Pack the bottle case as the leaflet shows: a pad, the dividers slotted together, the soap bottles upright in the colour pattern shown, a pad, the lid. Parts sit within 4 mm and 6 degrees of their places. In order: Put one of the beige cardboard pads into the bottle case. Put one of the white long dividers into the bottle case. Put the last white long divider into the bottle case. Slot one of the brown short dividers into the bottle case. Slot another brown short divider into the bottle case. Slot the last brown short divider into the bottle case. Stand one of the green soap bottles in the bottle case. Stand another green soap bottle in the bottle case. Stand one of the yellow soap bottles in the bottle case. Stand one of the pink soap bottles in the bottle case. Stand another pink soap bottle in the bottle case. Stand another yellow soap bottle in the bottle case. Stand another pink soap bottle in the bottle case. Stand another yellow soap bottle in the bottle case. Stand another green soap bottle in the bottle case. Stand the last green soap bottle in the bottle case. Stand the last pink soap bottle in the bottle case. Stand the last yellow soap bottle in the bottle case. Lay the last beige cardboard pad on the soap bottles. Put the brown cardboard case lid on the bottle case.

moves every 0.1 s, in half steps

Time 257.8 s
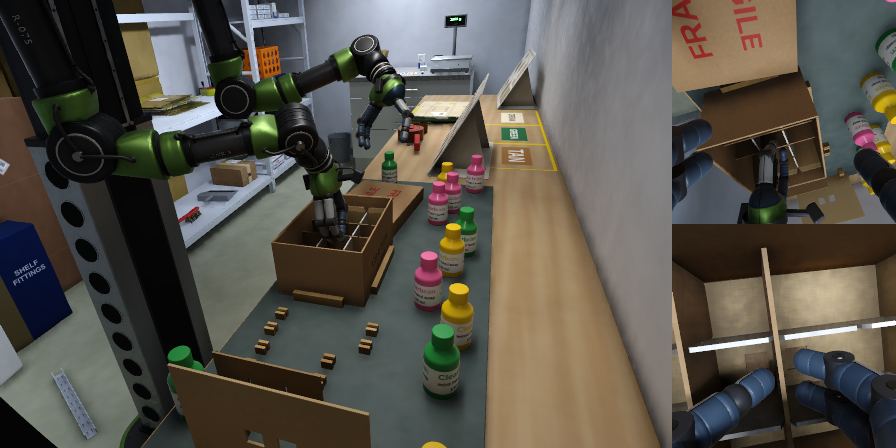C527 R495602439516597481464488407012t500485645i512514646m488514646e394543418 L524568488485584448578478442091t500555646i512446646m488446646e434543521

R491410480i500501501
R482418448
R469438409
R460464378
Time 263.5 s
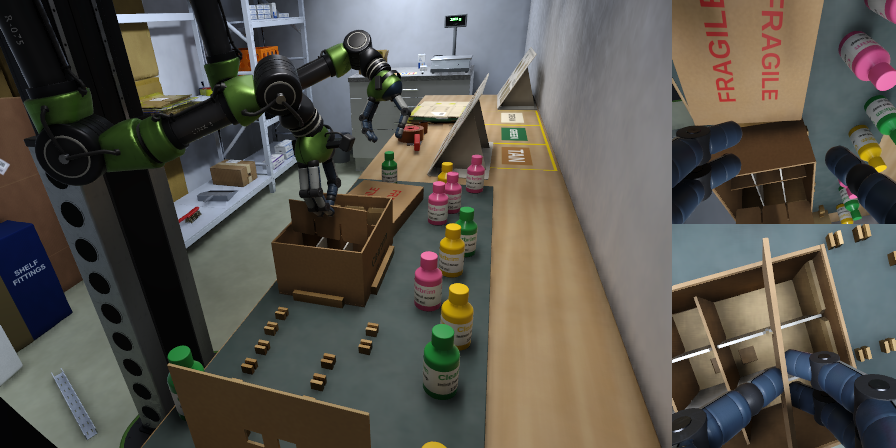C527 R491582425511597478451486414000t500493644i512506646m488507646e391543417 L527569507497590457588482455050t500534646i512467647m488467647e431543522

R497548499500470500500 L512524599527466494500t500489500i500512500m500512500
R497552499502474499500 L513526596527464494500t500494498i500505499m500505499
R497550499502482499500t500519490m500483492 L514528593527464494500t500497500i500502500m500502500
R497546499 L514530593527464494500t500495499i500503499m500503499
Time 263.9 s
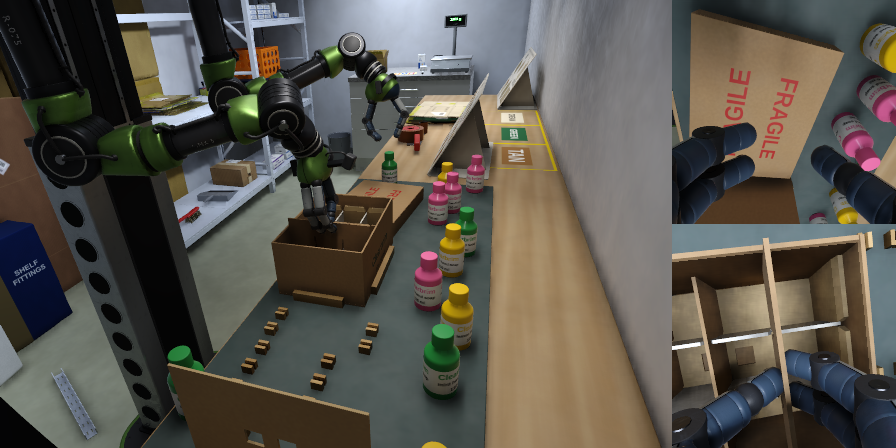C527 R491591425514597481464487408000t500493644i512506646m488507646e390543417 L530574524508596472595485473035t500526645i512474646m488474646e428543522

R497540499 L514532593527466494500t500488497i500509498m500509498
R497536499 L515536595527466494500t500499500i500501500m500501500
R497534499 L513540596527466494500t500494498i500505499m500505499
R497534499 L514544593525468495500t500506502i500497501m500497501
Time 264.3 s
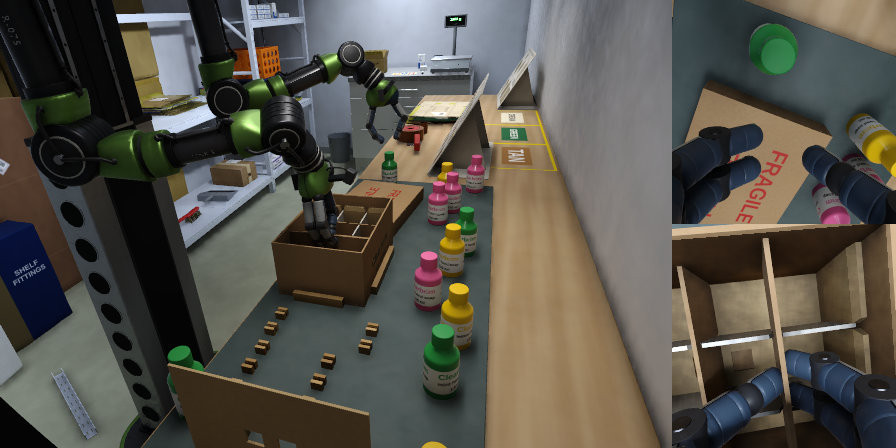C527 R491597425514597481464487407000t500493644i512506646m488507646e390543417 L533581542515598489598484490024t500520644i512479645m488479645e427543522

R497534499 L511544581520472495500i500498501m500498501
R498534501 L509540561516478496500
R498530501 L505528536
R498524501
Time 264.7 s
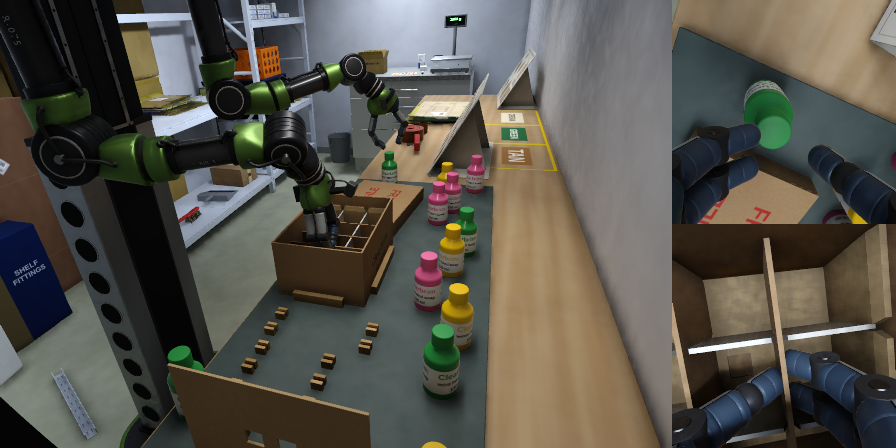C527 R491603425514597481464487407000t500493644i512507646m488507646e390543417 L535587552517599499599483501031t500524645i512477646m488477646e427543522

R497514499 L498502504503498498500
hold
hold
hold
hold
